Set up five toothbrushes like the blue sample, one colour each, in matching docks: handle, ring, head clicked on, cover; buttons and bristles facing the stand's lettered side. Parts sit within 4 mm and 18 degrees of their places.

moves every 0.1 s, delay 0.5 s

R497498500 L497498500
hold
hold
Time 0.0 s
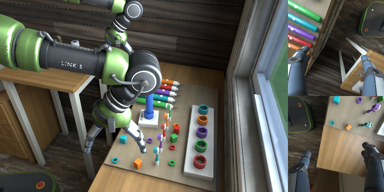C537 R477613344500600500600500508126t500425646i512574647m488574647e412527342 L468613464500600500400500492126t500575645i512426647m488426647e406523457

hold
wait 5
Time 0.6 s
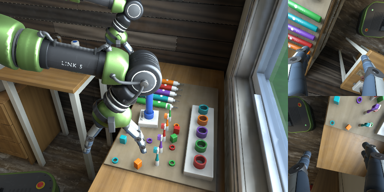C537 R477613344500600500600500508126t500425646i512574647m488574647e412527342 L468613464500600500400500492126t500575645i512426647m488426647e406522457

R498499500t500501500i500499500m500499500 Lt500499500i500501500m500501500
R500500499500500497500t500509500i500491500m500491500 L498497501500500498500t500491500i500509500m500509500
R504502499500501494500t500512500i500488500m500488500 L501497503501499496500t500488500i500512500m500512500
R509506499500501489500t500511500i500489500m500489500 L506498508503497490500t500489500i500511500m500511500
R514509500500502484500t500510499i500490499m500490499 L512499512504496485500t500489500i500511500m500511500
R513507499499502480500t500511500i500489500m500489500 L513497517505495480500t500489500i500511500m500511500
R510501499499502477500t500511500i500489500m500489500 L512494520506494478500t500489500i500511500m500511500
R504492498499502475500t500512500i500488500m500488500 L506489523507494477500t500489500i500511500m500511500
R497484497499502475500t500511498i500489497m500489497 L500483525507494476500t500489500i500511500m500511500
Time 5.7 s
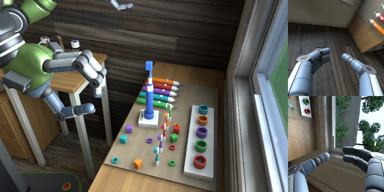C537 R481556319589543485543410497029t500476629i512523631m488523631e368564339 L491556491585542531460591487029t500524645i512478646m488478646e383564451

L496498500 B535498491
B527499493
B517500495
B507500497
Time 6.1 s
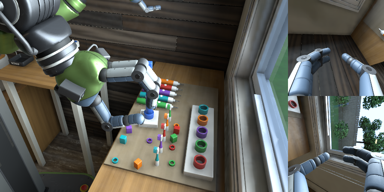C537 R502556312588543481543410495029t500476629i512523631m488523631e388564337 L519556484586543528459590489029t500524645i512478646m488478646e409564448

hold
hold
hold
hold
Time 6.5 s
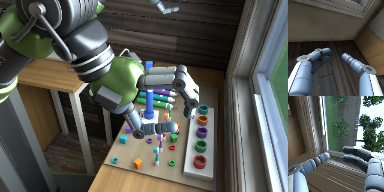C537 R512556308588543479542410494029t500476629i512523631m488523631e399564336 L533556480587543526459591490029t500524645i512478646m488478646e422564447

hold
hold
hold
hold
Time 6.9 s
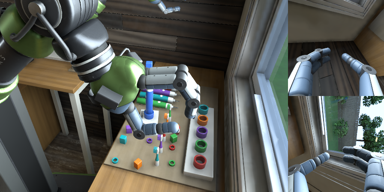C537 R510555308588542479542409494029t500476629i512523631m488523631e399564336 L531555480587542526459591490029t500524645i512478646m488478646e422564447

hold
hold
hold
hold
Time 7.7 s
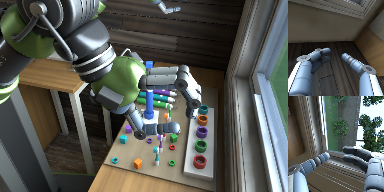C537 R511556308588542479542410494029t500476629i512523631m488523631e399564336 L532555480587542526459591490029t500524645i512478646m488478646e422564447

R498528500e498526500 L498528500e498526500
R499531500e498528500 L499531500e498528499
R499529500e500528500 L499528500e500528500
R499521500e503526499 L499521500e503526501
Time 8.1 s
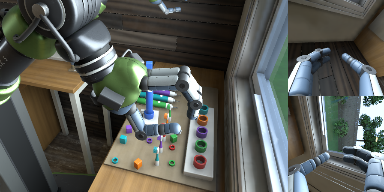C537 R511557308588543479542410494029t500476629i512523631m488523631e399565336 L533557480587542526459591490029t500524645i512478646m488478646e422565447

hold
hold
hold
hold
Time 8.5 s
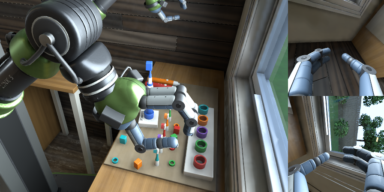C537 R511567308588542479542410494029t500476629i512523631m488523631e399573336 L532566480587542526459591490029t500524645i512478646m488478646e422573447

L498510500497497503500
L498521500495495505500
L498535502491491509500
L498545503488489512500
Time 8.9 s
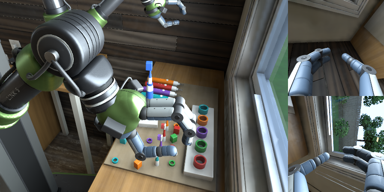C537 R511569308588542479542410494029t500476629i512523631m488523631e399577336 L532569480587542526459591490029t500524645i512478646m488478646e422577447

L498552504486486514500
R499500500 L499556504486486515500
L500559504486485515500
L501559503485485515500
L501558502485485515500
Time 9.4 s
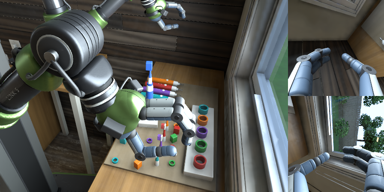C537 R511569308588543479542410494029t500476629i512523631m488523631e399577336 L532579480581551528453586479029t500524645i512478646m488478646e423577447

L501556500485485515500
L501552499485486515500
L501549498485486515500
L500544497485486515500
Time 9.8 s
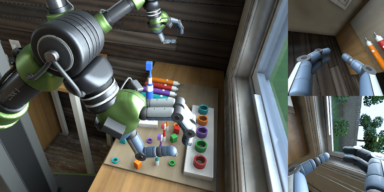C537 R511570308588543479542410494029t500476629i512523631m488523631e399577336 L532595482568566531446574461029t500524645i512478646m488478646e427577448

L500539497485485515500
L499534497485485515500
L499531497485485515500
L498527497485486514500
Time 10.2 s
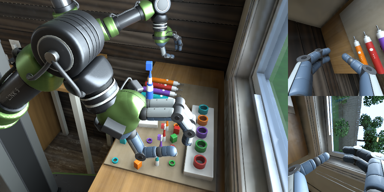C537 R511570308588543479542410494029t500476629i512523631m488523631e399577336 L532616482549583528443554438029t500524645i512478646m488478646e434575451

L498524497485486514500
L498520497485486514500
L498518498486485515500
L498514499486486515500
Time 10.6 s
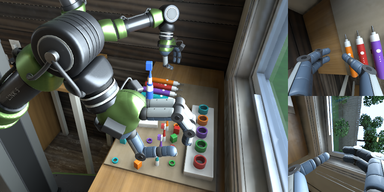C537 R511570308588543479542410494029t500476629i512523631m488523631e399577336 L532627481532592521446536423029t500524645i512478646m488478646e443572455

L498512500487487514500
L499508500489489511500
L499505500491491508500
hold
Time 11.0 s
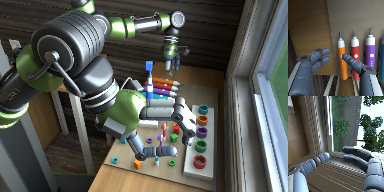C537 R511570308588543479542410494029t500476629i512523631m488523631e399577336 L532635479514599509456514411029t500524645i512478646m488478646e453568460

hold
hold
L499498499500500500500
hold
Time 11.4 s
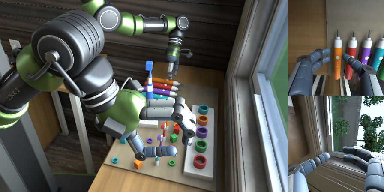C537 R511570308588543479542410494029t500476629i512523631m488523631e399577336 L531640479498600494469494405029t500524645i512478646m488478646e461562465

L499499500
L499502499
L499507498
L499513497
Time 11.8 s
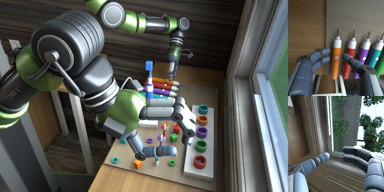C537 R511570308588542479542410494029t500476629i512523631m488523631e399577336 L531640479496600492472491405029t500524645i512478646m488478646e462562466

L498517497
L498518498
L498516498500500500500
L499511499
hold
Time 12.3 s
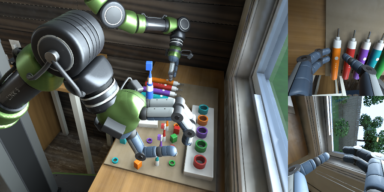C537 R511570308588542479542410494029t500476629i512523631m488523631e399577336 L531642479496600492472491405029t500524645i512478646m488478646e463561466

hold
hold
hold
Lt500496500i500505500m500505500
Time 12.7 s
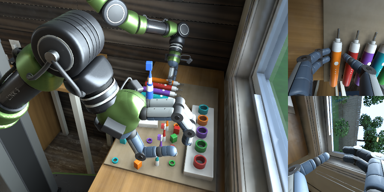C537 R511570308588542479542410494029t500476629i512523631m488523631e399577336 L531647478496600492472491405029t500524645i512478646m488478646e465559467

hold
Lt500496500
Lt500496500i500505500m500505500
Lt500501500i500505500m500505500
Lt500499500i500501500m500501500
Lt500491497i500505498m500506498
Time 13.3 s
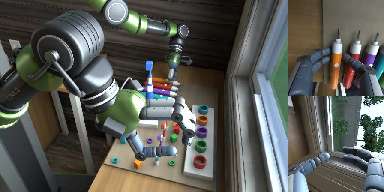C537 R511570308588542479542410494029t500476629i512523631m488523631e399577336 L531648478496600492472491405026t500522645i512479646m488479646e466559467

Lt500482493i500510495m500511495
Lt500481492i500512495m500513495
Li500514495m500514495
L498494499m500515494
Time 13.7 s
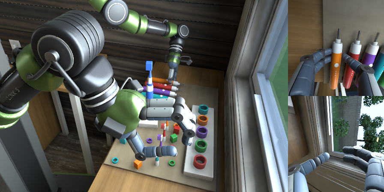C537 R511570308588542479542410494029t500476629i512523631m488523631e399577336 L531648478496600492472491405021t500521646i512484647m488483647e466559467

L498487499t500483493
L499481499499500499500i500515494
L499480499499500498500
L501478497498500495500t500482492m500516493
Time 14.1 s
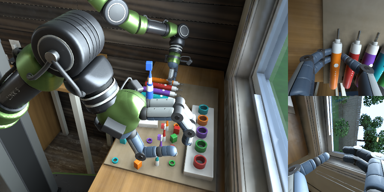C537 R511570308588543479542410494029t500476629i512523631m488523631e399577336 L531648478496600492472491405018t500518644i512483646m488483646e466559467

L502476493496500490500t500481492i500516494m500517493
L505470487495500484500
L506467479494500480500
L507465473493501477500
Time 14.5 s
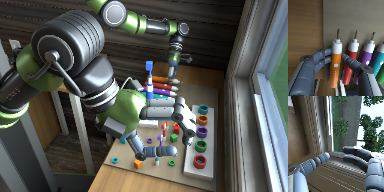C537 R511570308588542479542410494029t500476629i512523631m488523631e399577336 L531644478497600491472491405017t500518644i512484646m488483646e463561466

L508465468492501476500
L509466464492501476500
L509467461492500476500
L508469458492501476500
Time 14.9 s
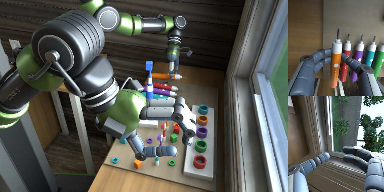C537 R511570308588543479542410494029t500476629i512523631m488523631e399577336 L533634474514598486470491405017t500518644i512484646m488483646e454567463

L507471455492501475500
L507473452492501475500
L507475450491500475500
L508478447491501476500
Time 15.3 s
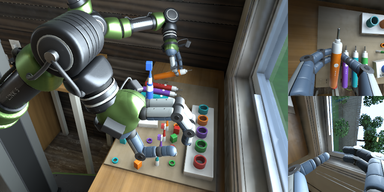C537 R511570308588542479542410494029t500476629i512523631m488523631e399577336 L536624464536591479467491406017t500518644i512484646m488483646e443572457

L509481444492501476500
L510484442492501475500
L510487441492500475500
L511490443492500475500
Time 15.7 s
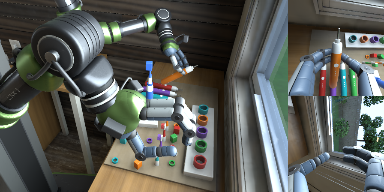C537 R511570308588542479542410494029t500476629i512523631m488523631e399577336 L540615448559575471464492407017t500518644i512484646m488483646e432576451

L512494445492501475500
L512497449492501475500
L511502454492501476500
L509505462492501477500
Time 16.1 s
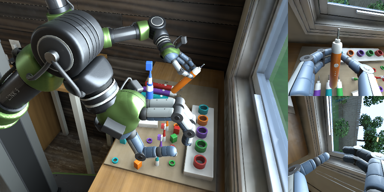C537 R511570308588543479542410494029t500476629i512523631m488523631e399577336 L544609430576554465461494408017t500518644i512484646m488483646e424577447

L507508471493501478500
L505508481494500481500
L503508489495500485500
L501505495497500490500
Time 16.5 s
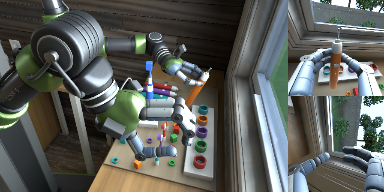C537 R511570308588543479542410494029t500476629i512523631m488523631e399577336 L548607413587528460459497409017t500518644i512484646m488483646e422577445

L500502498498500494500
hold
hold
hold
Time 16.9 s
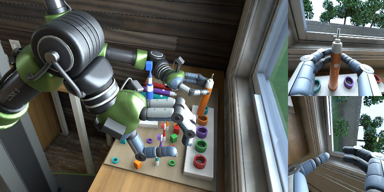C537 R511570308588543479542410494029t500476629i512523631m488523631e399577336 L551610405591505459459499409017t500518644i512484646m488483646e426577444

hold
L499500501501500500500
L500501501501499501500
L500504501
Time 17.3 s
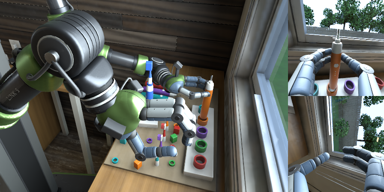C537 R511570308588542479542410494029t500476629i512523631m488523631e399577336 L551610404591500459459500409017t500518644i512484646m488483646e427577444

L500507500
L499511500
L499513500
L499514500
L499513500
L499510500
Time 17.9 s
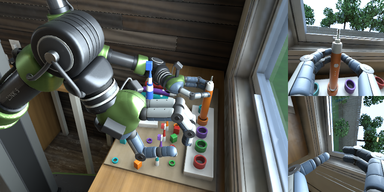C537 R511570308588543479542410494029t500476629i512523631m488523631e399577336 L551611404591501460460500409017t500518644i512484646m488483646e428577444

L499507500
hold
hold
hold
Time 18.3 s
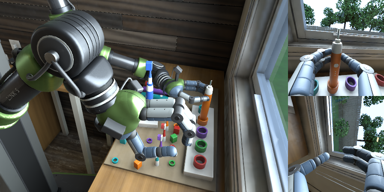C537 R511570308588543479542410494029t500476629i512523631m488523631e399577336 L551616404591501460459501409017t500518644i512484646m488483646e430576444

hold
hold
hold
L499499501
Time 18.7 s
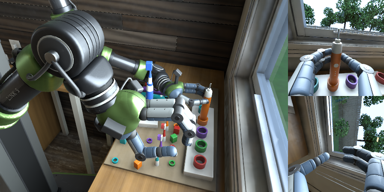C537 R511570308588543479542410494029t500476629i512523631m488523631e399577336 L551618404591501460460500409017t500518644i512484646m488483646e431576444

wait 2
Lt500490497i500508497m500509497
Lt500499500i500501500m500501500
Lt500501500i500499500m500499500
Lt500502500i500497500m500497500
Lt500503500i500496500m500496500
Lt500503500
hold
Li500497500m500497500
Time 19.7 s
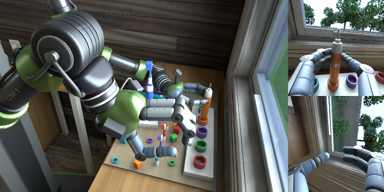C537 R511570308588543479542410494029t500476629i512523631m488523631e399577336 L551618405591501460460500409020t500520645i512483646m488482647e431576444

Lt500501500
Lt500502500
L495497502
L487494506i500499500
L482492508501500500500
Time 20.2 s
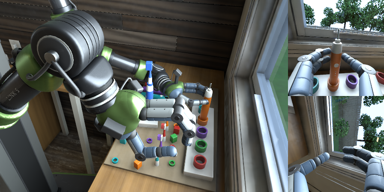C537 R511570308588543479542410494029t500476629i512523631m488523631e399577336 L551618405591501460460500409028t500523645i512478646m488478647e431576444

L483493508501499502500
L487495509503499505500
L490498512505498510500
L491501519507497515500
L491503526509496519500
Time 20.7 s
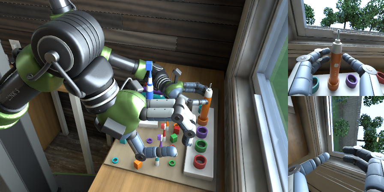C537 R511570308588543479542410494029t500476629i512523631m488523631e399577336 L549617405591501460460500409031t500525645i512477646m488476647e427577444

L490505530510496521500
L489506530510496522500
L488507528510496523500
L488506525511496523500
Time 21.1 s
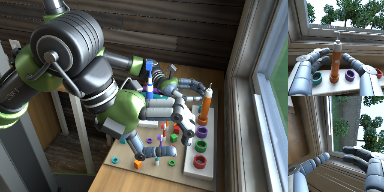C537 R511570308588542479542410494029t500476629i512523631m488523631e399577336 L545616409592509461461501408032t500525645i512476646m488476647e421577445

L487506522511496523500
L486506519511496523500
L485506516511496523500
L484506514511496522500
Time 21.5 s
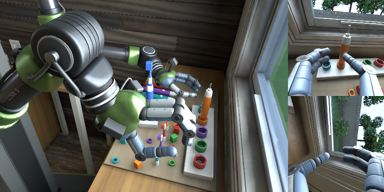C537 R511570308588542479542410494029t500476629i512523631m488523631e399577336 L542618418588534467464502407032t500525645i512476646m488476647e416578445

L483507512511496522500
L482507510510496522500
L482507508510496523500
L481508506511496523500
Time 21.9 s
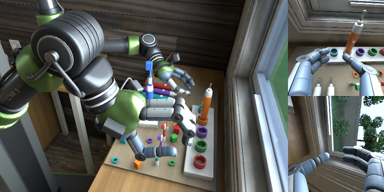C537 R511570308588543479542410494029t500476629i512523631m488523631e399577336 L538621425577558476467505406032t500525645i512476646m488476647e416578445

L480509504511496523500
L479510503511496523500
L479513502511496523500
L478516501511496523500
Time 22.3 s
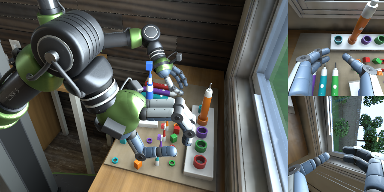C537 R511570308588542479542410494029t500476629i512523631m488523631e399577336 L532624429559580488470508405032t500525645i512476646m488476647e418578445

L480519500510496522500
L482523500510496522500
L487522501509497519500
L492520501507497516500
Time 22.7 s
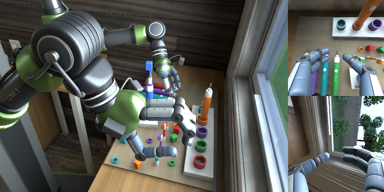C537 R511570308588543479542410494029t500476629i512523631m488523631e399577336 L526628431540592499471512405032t500525645i512476646m488476647e423577445

L496513502505498511500
L498507501
hold
hold
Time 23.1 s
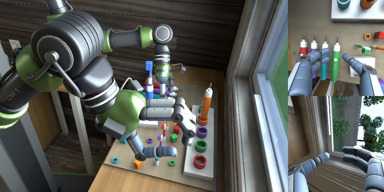C537 R511570308588542479542410494029t500476629i512523631m488523631e399577336 L519634431516598512472516405032t500525645i512476646m488476647e430576444

hold
hold
L500507502
L500515503499500500500
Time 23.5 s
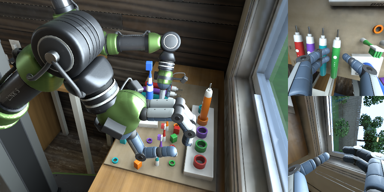C537 R511570308588543479542410494029t500476629i512523631m488523631e399577336 L517639432503598517472518406032t500525645i512476646m488476647e434576443

L500520504
L500519504
L499516504
L499512503
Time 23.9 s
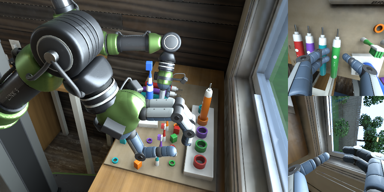C537 R511570308588542479542410494029t500476629i512523631m488523631e399577336 L517639432503598517472518406032t500525645i512476646m488476647e434575443

L499508502
hold
hold
L499500500
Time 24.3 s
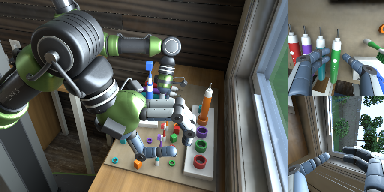C537 R511570308588543479542410494029t500476629i512523631m488523631e399577336 L518645433503599517472517406032t500525645i512476646m488476647e435575444

Lt500500501
hold
Lt500496501i500505500m500505500
Lt500495500
